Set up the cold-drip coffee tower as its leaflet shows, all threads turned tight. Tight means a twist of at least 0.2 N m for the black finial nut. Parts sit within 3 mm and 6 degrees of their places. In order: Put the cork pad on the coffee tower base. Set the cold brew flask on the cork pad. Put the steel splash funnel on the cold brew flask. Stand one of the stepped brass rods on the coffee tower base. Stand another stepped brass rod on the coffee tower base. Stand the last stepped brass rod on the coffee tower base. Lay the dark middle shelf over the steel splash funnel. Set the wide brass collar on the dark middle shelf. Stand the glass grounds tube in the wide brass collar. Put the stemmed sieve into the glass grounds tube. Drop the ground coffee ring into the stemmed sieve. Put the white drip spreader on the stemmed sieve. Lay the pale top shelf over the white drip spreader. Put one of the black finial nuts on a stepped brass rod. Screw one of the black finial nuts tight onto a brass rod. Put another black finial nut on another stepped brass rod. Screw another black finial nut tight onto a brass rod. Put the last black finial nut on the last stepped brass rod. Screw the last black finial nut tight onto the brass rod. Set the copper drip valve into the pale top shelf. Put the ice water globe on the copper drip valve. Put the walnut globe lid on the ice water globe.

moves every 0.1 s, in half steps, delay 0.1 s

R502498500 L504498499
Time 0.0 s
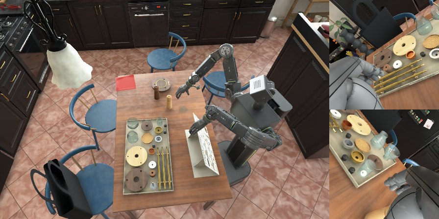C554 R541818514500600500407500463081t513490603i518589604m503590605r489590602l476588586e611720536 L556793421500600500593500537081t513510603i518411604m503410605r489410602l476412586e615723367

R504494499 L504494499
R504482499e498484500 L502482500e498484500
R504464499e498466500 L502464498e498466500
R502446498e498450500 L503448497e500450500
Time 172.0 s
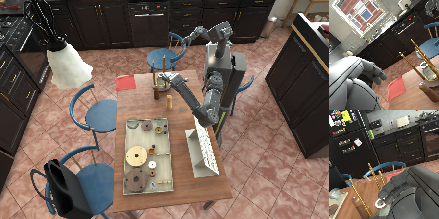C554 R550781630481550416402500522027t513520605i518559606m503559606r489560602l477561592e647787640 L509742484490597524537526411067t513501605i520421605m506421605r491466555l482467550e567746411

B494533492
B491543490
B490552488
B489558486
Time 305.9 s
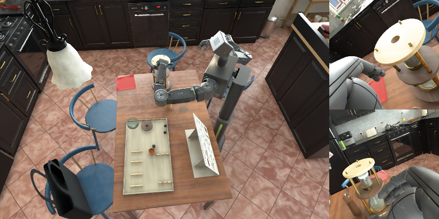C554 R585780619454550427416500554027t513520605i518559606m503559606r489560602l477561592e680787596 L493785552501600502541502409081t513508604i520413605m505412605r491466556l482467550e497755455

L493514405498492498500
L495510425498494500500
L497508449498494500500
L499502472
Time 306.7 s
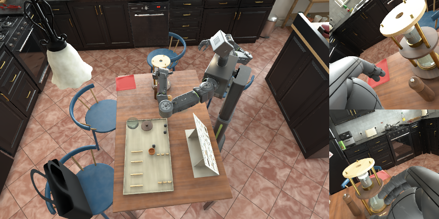C554 R585780619454550427416500554027t513520605i518559606m503559606r489560602l477561592e680787596 L490788531501600502548501412081t513508604i520413605m505412605r491466556l482467550e504755435

hold
hold
L502500500
hold
L502500500
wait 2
R502494498 L502494498
R502480498e500486502 L502480498e500480500
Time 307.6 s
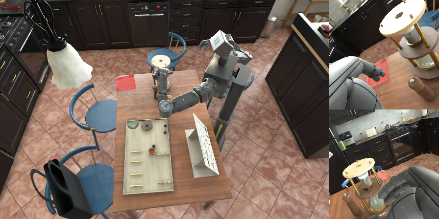C554 R585780619454550427416500554027t513520605i518559606m503559606r489560602l477561592e681787596 L490788531501600502548501412081t513508604i520413605m505412605r491466556l482467550e504755435

R502462498e500468502 L502462498e500462500
R502446498e500452502 L502446498e500448500
R502440498e500446502 L502440498e500444502
R502444498e500446502 L502444498e500444502
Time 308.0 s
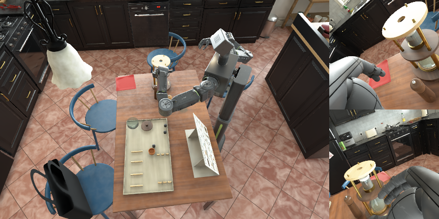C554 R585775619454550427416500554027t513520605i518559606m503559606r489560602l477561592e680782597 L490783531501600502548501412081t513508604i520413605m505412605r491466556l482467550e504750435

R500456498e500452498 L500456498e500452500
L500474498
hold
L502498498
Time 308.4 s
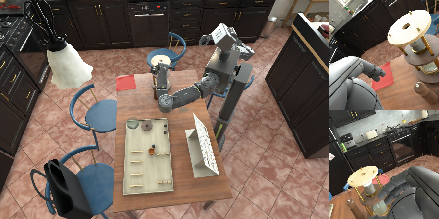C554 R585767619454550427416500554027t513520605i518559606m503559606r489560602l477561592e680774596 L490775531501600501548501412081t513508604i520413605m505412605r491466556l482467550e504741435

hold
hold
L500514480494498497500t500496501i500503501m500502500
L498532460489496493500t500490501i500509501m500508500
R502498496 L494556433483494490500t500487500i500512500m500511499
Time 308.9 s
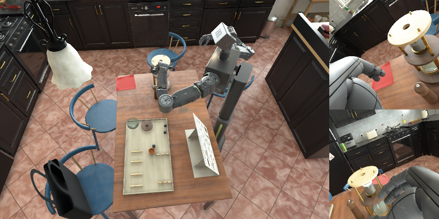C554 R585767619454550427416500554027t513520605i518559606m503559606r489560602l477561592e680774596 L490775531502600501548500412081t513508604i520413605m505413605r491466556l482467550e504741435

L492572415477492488500t500489500m500511500
L491582403475490486500t500492499i500508499m500512500
L489586401475488484500t500495500i500510500m500512501
L489588399475488484500t500494500i500505500m500505500
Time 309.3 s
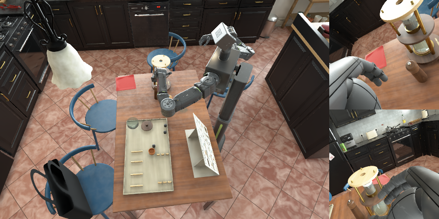C554 R585767619454550427416500554027t513520605i518559606m503559606r489560602l477561592e680774596 L489787518509599489551486415056t513494605i520426605m505426605r491466556l482467550e508743428

L489590399475488484500t500495500i500505500m500505500
L490588397479490488500t500496500i500503500
L490588397487488493500i500502500
L492588395492488497500t501487498i500507499m500507498r500500498l500500499
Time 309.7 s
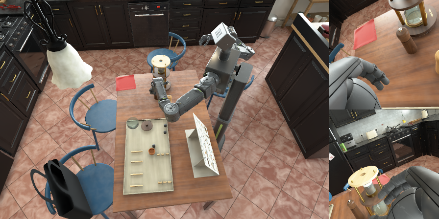C554 R585767619454550427416500554027t513520605i518559606m503559606r489560602l477561592e680774596 L487803500519595476555469422042t513488605i520433605m505434606r491466556l482467550e514745421

L492588395496488500500t500498500i500502500m500502500r500500499l501500500
L492588395498490500500t500501500i501500500m500499500r501500500l500500501
L492588395500488500500r500500501
L492588395500488502500i500498500
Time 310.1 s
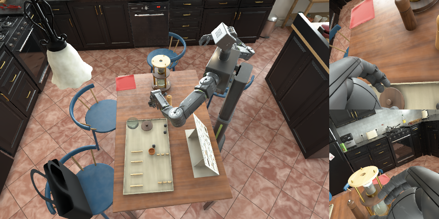C554 R585767619454550427416500554027t513520605i518559606m503559606r489560602l477561592e680774596 L485818481523594475559466427034t513483604i520437605m505437605r492466555l482467550e522746413

L492586395500488502500
L492586395503488506500
L492586393509488513500
L494588393514488517500
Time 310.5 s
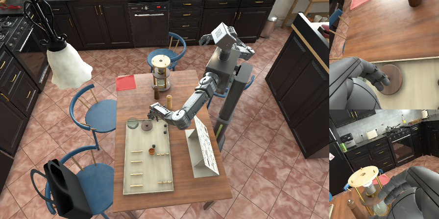C554 R585767619454550427416500554027t513520605i518559606m503559606r489560602l477561592e680774596 L483834463524594477565467431039t513486604i520435605m505435605r492466555l482467550e527745408

L496584397516488520500
L496566415514490517500
L498548440511494515500
L498534456509496513500
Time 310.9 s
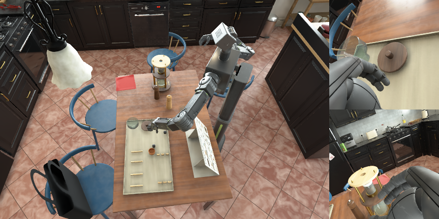C554 R585767619454550427416500554027t513520605i518559606m503559606r489560602l477561592e680774596 L481848446516598487572479434039t513486604i520435605m505435605r492466555l482467550e530746406

L497530464507496511500
L496530461505496509500
L496530461505496509500
L498532462507496511500
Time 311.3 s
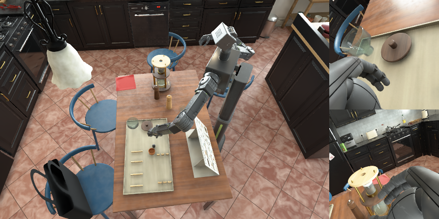C554 R585767619454550427416500554027t513520605i518559606m503559606r489560602l477561592e680774596 L480854439510599492575487435039t513486604i520435605m505435605r492466555l482467550e530748407

L498534462507496511500
L500532458507494511500
L500530460507494511500
L500528460507494511500
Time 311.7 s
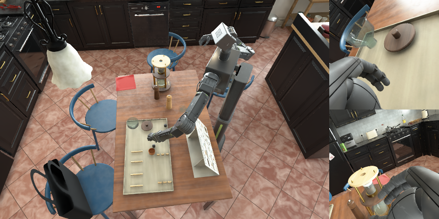C554 R585767619454550427416500554027t513520605i518559606m503559606r489560602l477561592e680774596 L479860433505600497577494436039t513486604i520435605m505435605r492466555l482467550e534755406

L501524468505496509500
L500514480
hold
hold
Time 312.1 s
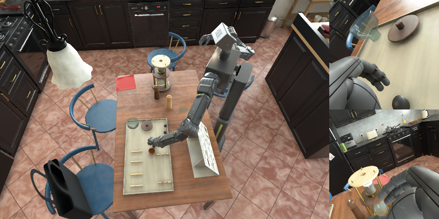C554 R585767619454550427416500554027t513520605i518559606m503559606r489560602l477561592e680774596 L479865427500600500578500438039t513486604i520435605m505435605r492466555l482467550e540762405

hold
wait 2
L500498502
L500498504
hold
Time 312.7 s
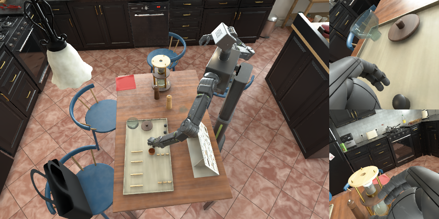C554 R585767619454550427416500554027t513520605i518559606m503559606r489560602l477561592e680774596 L479865427500600500578500438039t513486604i520435605m505435605r492466555l482467550e540763405

hold
hold
L502520498e511528507
L502538498e515550515
